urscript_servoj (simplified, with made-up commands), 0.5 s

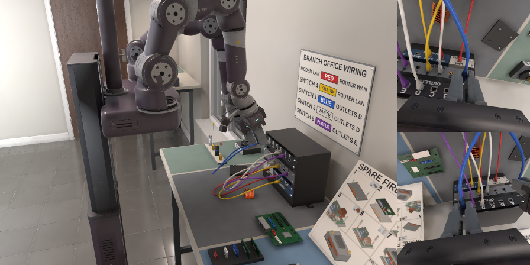R joints -9 18 48 108 12 -19 -4, 425 -148 273, 43 0 -90, -1 100 0, 12. L joints -30 49 29 94 42 -18 -13, 461 11 190, 41 0 -91, 0 100 0, 12. Torso joints 984. Base. Camera -53 -1114 735, 23 90 -38, 97 -26 -2
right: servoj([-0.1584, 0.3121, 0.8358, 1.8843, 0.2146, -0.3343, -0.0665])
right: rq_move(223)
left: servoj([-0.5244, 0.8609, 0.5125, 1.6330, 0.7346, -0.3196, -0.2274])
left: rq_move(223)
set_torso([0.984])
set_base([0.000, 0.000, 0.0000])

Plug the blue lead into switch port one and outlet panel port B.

right: servoj([-0.1469, 0.3385, 0.8548, 1.8601, 0.1747, -0.3468, -0.0356])
right: rq_move(255)
left: servoj([-0.5022, 1.0016, 0.4954, 1.4984, 0.7166, -0.3093, -0.2305])
left: rq_move(255)
set_base([0.000, 0.000, -0.0001])
